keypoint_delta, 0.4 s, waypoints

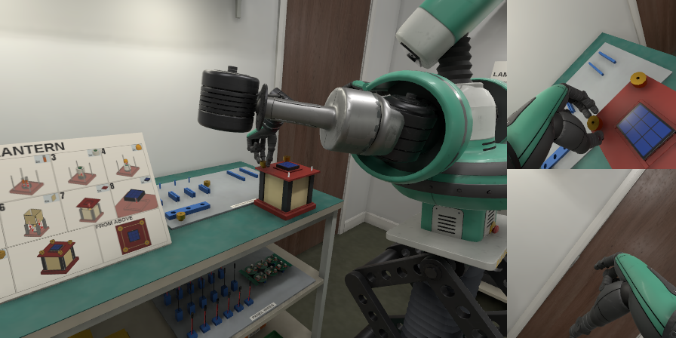R 400 86 1273, -40 76 51, -47 -65 60, 72, tips 16 -12 123, 15 106 123, 6 44 74, -10 40 66, -21 39 59. L 45 257 900, 2 100 0, 47 -1 -88, 29, tips 15 -25 125, 24 -69 126, 6 -69 125, -10 -41 63, -22 -40 58. Base. Camera 416, 1 30 95, 100 -4 0

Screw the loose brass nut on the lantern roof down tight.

R500500500498498503502504498t500500500m500500500l500500500 L501501501517499531477499468t500500500i500500500m500500500r500500502l500500501 B500500500
